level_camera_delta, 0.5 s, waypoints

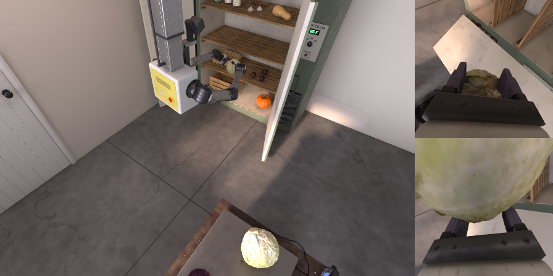R 323 1121 1853, 20 67 71, 53 -69 50, 66. L 211 1114 1990, 71 68 16, 56 -69 47, 65. Base. Camera 1295, 0 74 67, 100 -1 0

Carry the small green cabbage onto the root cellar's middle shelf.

R492491512505502503498 L511496487498503497499 B504501507
